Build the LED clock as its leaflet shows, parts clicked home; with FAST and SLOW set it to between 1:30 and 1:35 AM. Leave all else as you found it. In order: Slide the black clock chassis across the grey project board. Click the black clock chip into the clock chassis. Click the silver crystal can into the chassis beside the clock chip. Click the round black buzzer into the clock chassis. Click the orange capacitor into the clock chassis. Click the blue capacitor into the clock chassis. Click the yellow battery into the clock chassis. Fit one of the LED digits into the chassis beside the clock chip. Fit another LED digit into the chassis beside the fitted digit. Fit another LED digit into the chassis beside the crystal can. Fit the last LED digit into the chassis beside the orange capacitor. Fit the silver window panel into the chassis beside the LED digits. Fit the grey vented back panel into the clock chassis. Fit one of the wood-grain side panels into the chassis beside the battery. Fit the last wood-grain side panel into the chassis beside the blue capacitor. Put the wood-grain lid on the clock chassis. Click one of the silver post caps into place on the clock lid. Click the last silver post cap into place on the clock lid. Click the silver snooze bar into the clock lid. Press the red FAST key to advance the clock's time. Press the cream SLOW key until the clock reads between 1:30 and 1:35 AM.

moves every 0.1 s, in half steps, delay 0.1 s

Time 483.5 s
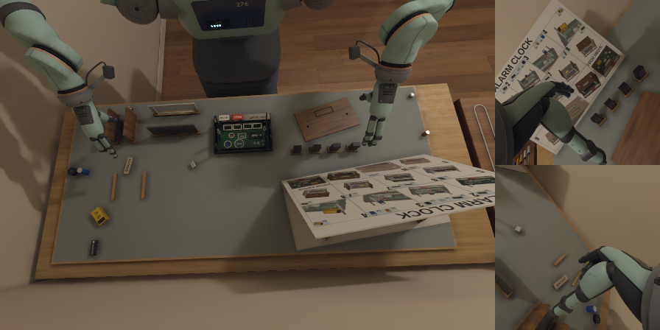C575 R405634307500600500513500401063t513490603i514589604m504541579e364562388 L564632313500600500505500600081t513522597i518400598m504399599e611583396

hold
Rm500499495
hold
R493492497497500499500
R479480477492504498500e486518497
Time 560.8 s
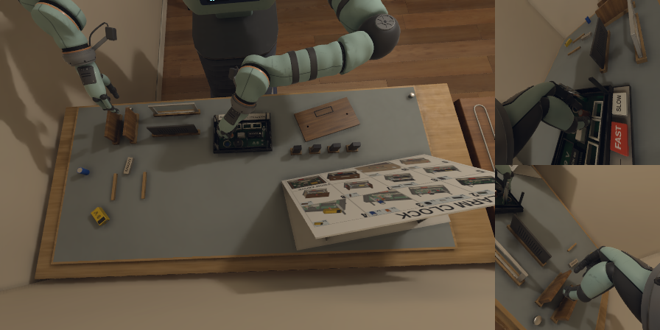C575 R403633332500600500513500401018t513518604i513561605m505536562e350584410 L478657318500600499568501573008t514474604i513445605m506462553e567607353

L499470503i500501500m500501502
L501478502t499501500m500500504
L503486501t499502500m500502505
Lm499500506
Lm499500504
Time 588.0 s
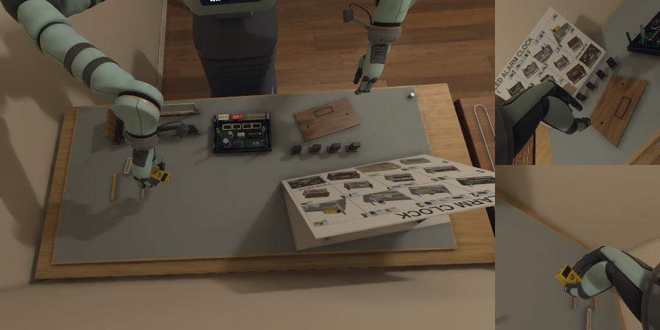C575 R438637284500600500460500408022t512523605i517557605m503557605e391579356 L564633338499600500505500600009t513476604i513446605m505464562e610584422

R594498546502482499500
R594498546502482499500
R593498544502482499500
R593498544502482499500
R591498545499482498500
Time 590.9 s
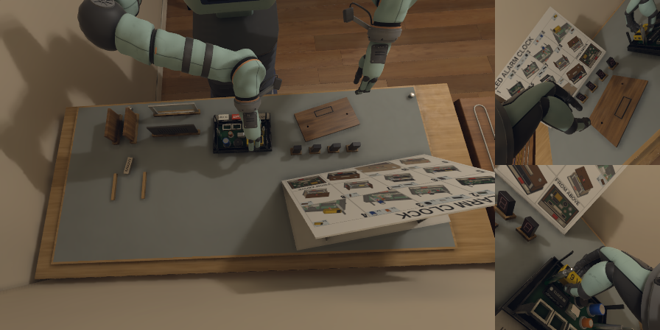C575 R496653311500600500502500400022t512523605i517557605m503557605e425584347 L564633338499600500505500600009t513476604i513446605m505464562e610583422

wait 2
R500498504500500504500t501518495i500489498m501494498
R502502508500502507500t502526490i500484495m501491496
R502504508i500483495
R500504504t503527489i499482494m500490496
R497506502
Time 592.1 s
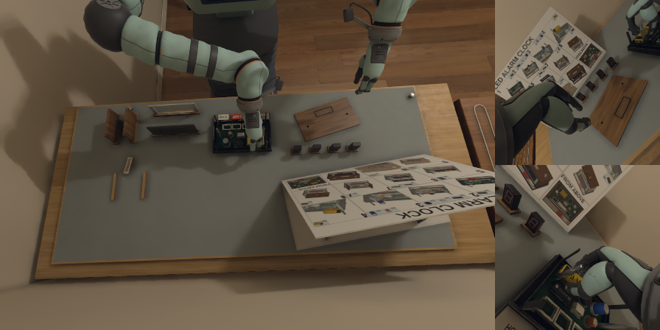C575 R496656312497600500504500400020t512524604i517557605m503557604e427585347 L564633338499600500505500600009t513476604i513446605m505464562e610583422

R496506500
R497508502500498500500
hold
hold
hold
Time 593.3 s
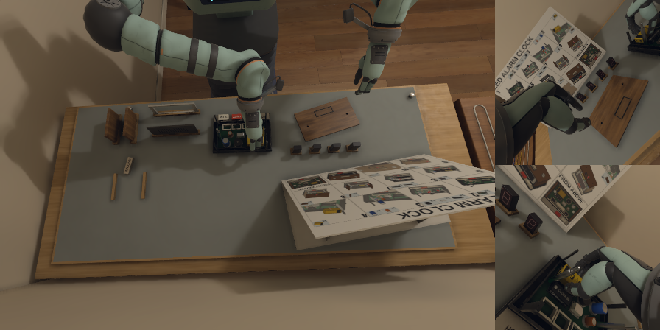C575 R496655311497600500502500400020t512524604i517557605m503557605e428584347 L564633338499600500505500600009t513476604i513446605m505464562e610583422

hold
hold
R494498501500500493500
R494498501499502487500
R495498503 L497496502
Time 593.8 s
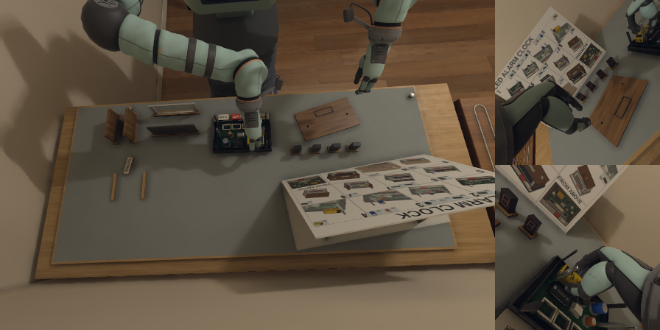C575 R496655311500600500501500400020t512524604i517557605m503557605e426584347 L564633338499600500505500600009t513476604i513446605m505464562e610583422

R497500502500500496500
R498502501e502502499
R498504501
R498504501500498500500
R498504501500496500500
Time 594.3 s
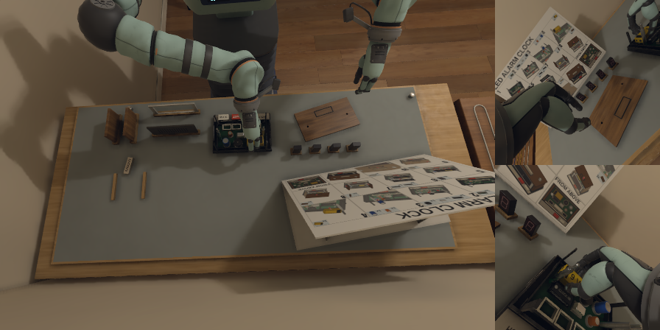C575 R496656311504600500501500400020t512524604i517556605m503557605e425585347 L564633338499600500505500600009t513476604i513446605m505464562e610584422

R498504501501502502500
R498506501501508502500
R498508501500504500500
R497508502500498500500
hold
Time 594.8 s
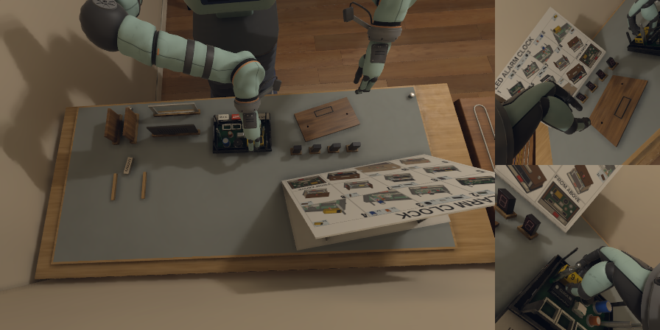C575 R496656312503600500500500400020t511524604i517556605m503557605e425585347 L564633339499600500505500600009t513476604i513446605m505464562e610583422

hold
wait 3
R498498501
R498488501
R497486502
hold
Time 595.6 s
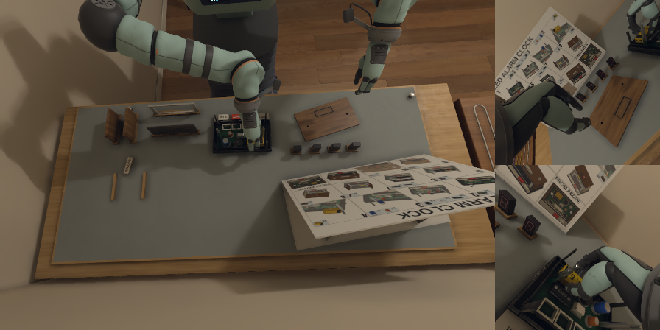C575 R496655311503600500501500400020t512524604i517556605m503557605e425585347 L564633338499600500505500600009t513476604i513446605m505464562e610584422

hold
R499496503
Rt504526490m500490497
hold
hold
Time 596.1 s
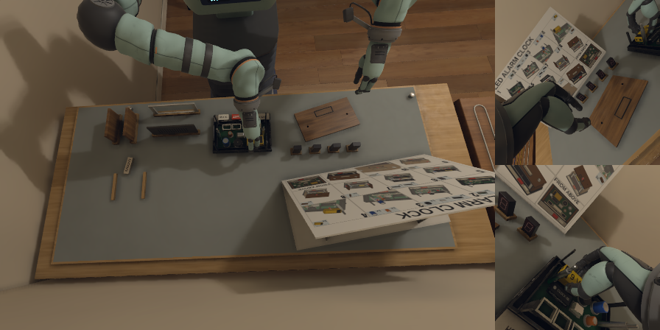C575 R496654311503600500501500400020t512524604i517556605m503557605e425584347 L564633338499600500505500600009t513476604i513446605m505464562e610583422

R499498503497498499500
R499500503
R499500503498498501500
R499500503
R498502501
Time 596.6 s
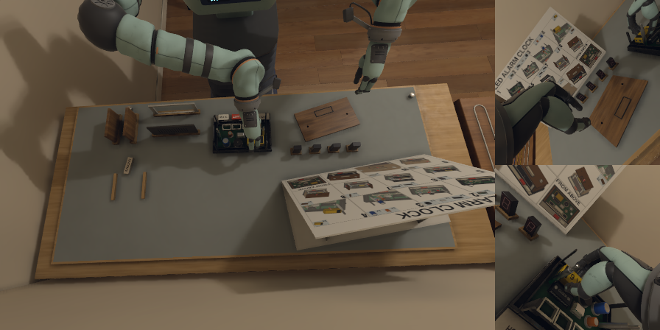C575 R496655312502600499502499400020t512524604i517556605m503557605e425584347 L564633338499600500505500600009t513476604i513446605m505464562e610583422

R498504501
R499504503500498500500
R499504503500496500500
R499506503500502500500
R499506503500508500500
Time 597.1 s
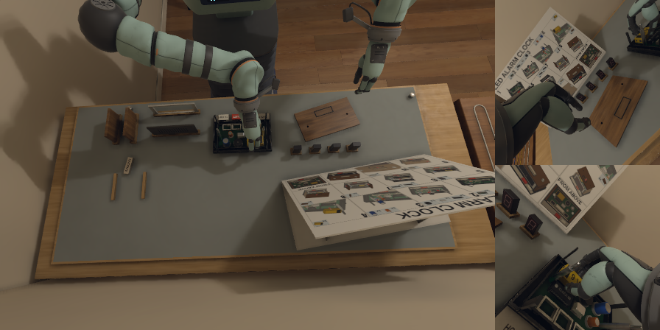C575 R496656311503600498503498400020t512524604i517556605m503557605e425585346 L564633338499600500505500600009t513476604i513446605m505464562e610583422

R501508502500504500500
R501510502500498500500
hold
hold
hold
hold
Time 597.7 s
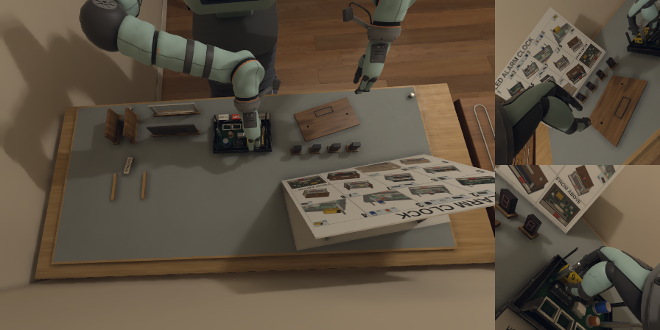C575 R496656312503600498501498400020t511524604i517556605m503557605e425585346 L564633338499600500505500600009t513476604i513446605m505464562e610583422

hold
R499498503500498500500
R499488503
R499488503
hold
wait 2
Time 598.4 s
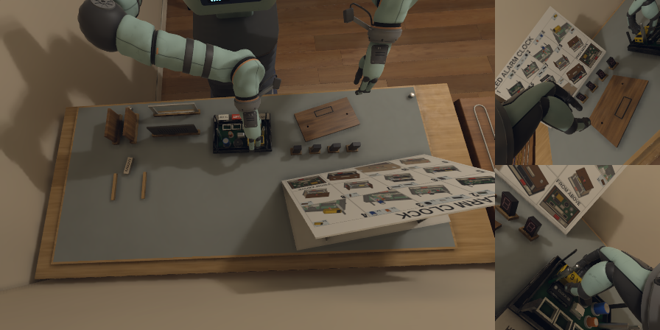C575 R496655312503600498502498400020t512524604i517556605m503557605e425584347 L564633338499600500505500600009t513476604i513446605m505464562e610583422

hold
hold
R498496501499498503500
R498496501501498506500
R498498501500498504500
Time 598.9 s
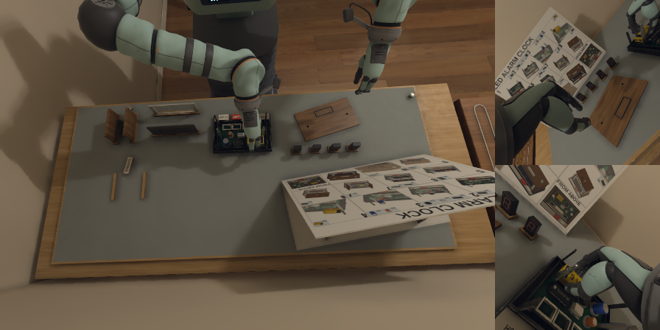C575 R496655311501600499503499400020t513524604i517556605m503557605e425584347 L564633338499600500505500600009t513476604i513446605m505464562e610583422

hold
R497502502
R497504502
R497502502500498500500
R497504502500496500500
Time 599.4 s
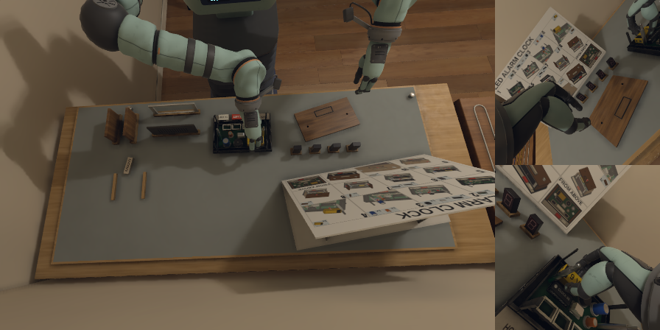C575 R496655311500600499504499400020t513524604i517556605m503557605e426584347 L564633338499600500505500600009t513476604i513446605m505464562e610583422

R497504502500502500500
R497506502500508500500
R497506502
R497508502500498500500
hold
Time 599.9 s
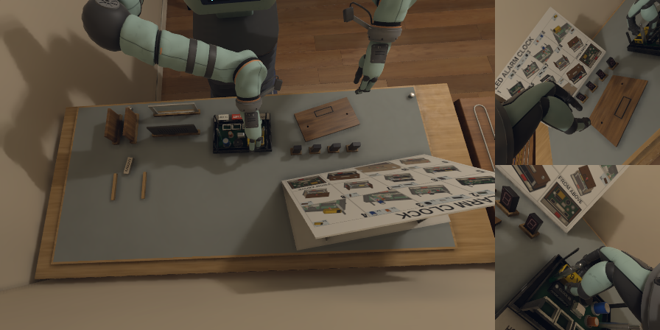C575 R496656311499600498503498400020t513524604i517556605m503556605e426585347 L564633338499600500505500600009t513476604i513446605m505464562e610583422

hold
Rt501526490i500481493m501491497
hold
hold
R498496501
R498486501
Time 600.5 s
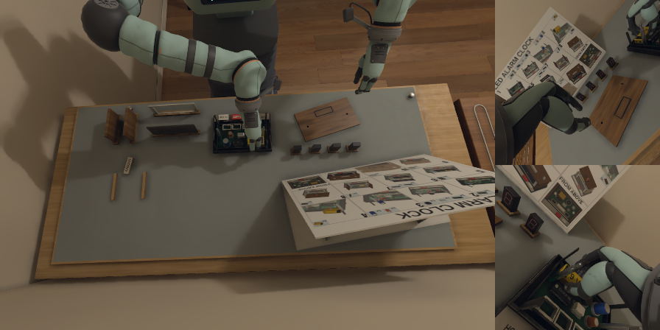C575 R496656311500600498504498400020t513524604i518556605m503556605e426585347 L564633338499600500505500600009t513476604i513446605m505464562e610584422

R498486501
hold
hold
hold
hold
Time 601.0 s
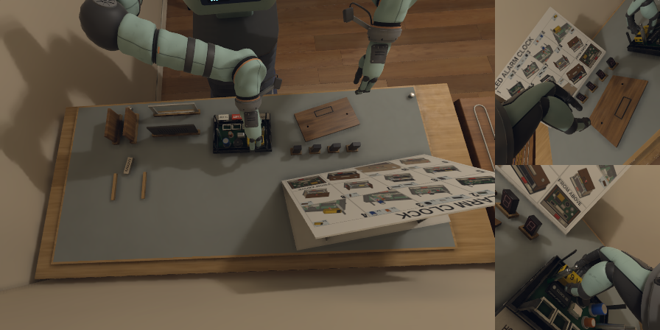C575 R496654311499600498504498400020t512524604i518556605m504557605e426584347 L564633338499600500505500600009t513476604i513446605m505464562e610583422

R498498504500504500500
R498498504499508498500
hold
R499500503
hold
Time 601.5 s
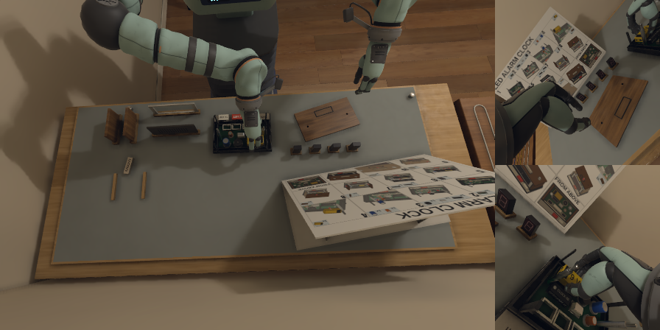C575 R496655311500600498500498400020t512524604i518556605m504557605e427584347 L564633338499600500505500600009t513476604i513446605m505464562e610583422

R497500502
R497500502500498500500t504526490
R499500503
hold
R498500504502502499500
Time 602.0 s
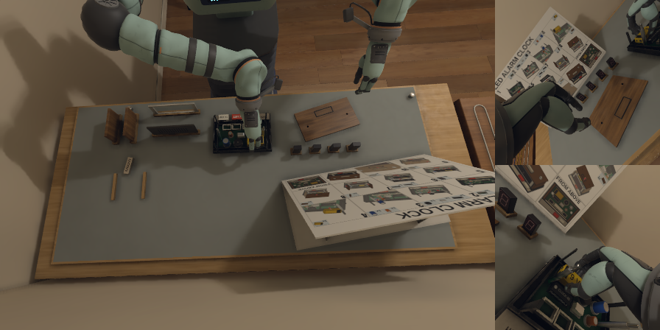C575 R496655311500600498501498400020t512524604i518556605m504557605e427584347 L564633338499600500505500600009t513476604i513446605m505464562e610583422

R499500503502504499500
R499502503
hold
R499500503500498500500
hold
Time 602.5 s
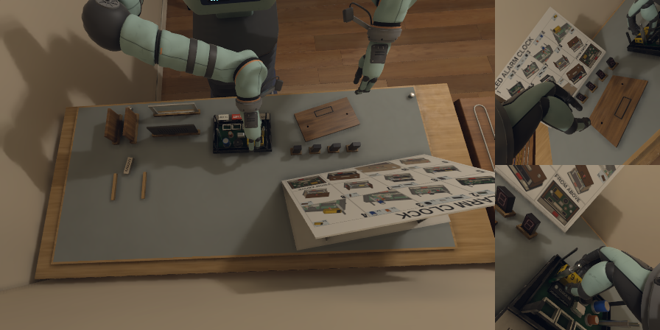C575 R496656311500600499499499400020t512524604i518556605m504557605e427584347 L564633338499600500505500600009t513476604i513446605m505464562e610583422

hold
hold
R499502503498500501500t505530488i498480492m500489496
R499504503t506531487i498479492
R499504503500498500500m500488495
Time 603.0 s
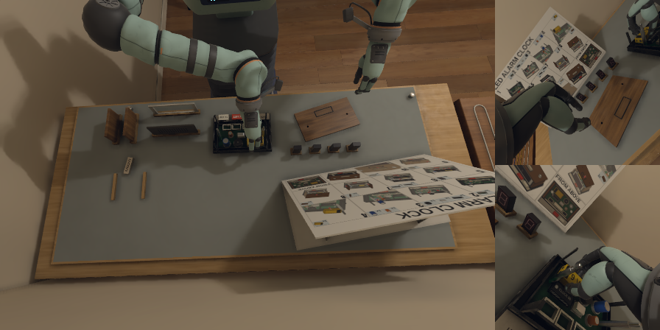C575 R496656311500600498500498400020t512524604i516556605m503557605e427585347 L564633338499600500505500600009t513476604i513446605m505464562e610583422

R497506502
R497508502
R497510502500504500500
R497510502500502500500
R497512502500498500500
